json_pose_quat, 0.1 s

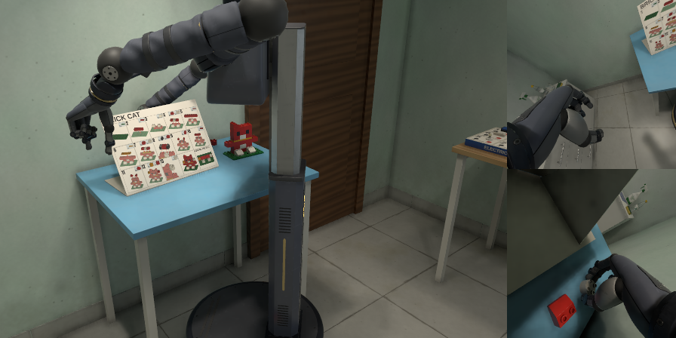R 586 -299 21, 23 -9 -97, 36 93 0, 28, tips 15 24 125, 24 66 125, 6 68 126, -10 40 66, -22 39 60. L 291 449 373, 0 0 -100, -94 34 0, 31, tips 15 -15 124, 15 -78 125, 6 -43 74, -10 -40 66, -21 -40 59. Base. Camera -213 1351 722, 14 -91 -39, -99 -15 -1
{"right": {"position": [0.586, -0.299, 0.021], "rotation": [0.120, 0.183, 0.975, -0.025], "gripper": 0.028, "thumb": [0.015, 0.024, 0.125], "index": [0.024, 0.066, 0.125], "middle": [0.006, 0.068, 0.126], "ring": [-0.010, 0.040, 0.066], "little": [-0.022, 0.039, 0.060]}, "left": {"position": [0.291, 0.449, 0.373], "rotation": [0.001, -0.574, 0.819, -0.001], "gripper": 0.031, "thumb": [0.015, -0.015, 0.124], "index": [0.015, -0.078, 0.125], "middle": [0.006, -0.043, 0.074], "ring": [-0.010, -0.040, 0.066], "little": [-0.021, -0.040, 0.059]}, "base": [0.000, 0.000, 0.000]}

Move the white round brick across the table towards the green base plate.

{"right": {"position": [0.582, -0.305, 0.047], "gripper": 0.011, "thumb": [0.016, 0.034, 0.122], "index": [0.023, 0.064, 0.124], "middle": [0.006, 0.063, 0.124], "ring": [-0.010, 0.040, 0.064], "little": [-0.021, 0.039, 0.058]}, "left": {"position": [0.291, 0.449, 0.374]}}
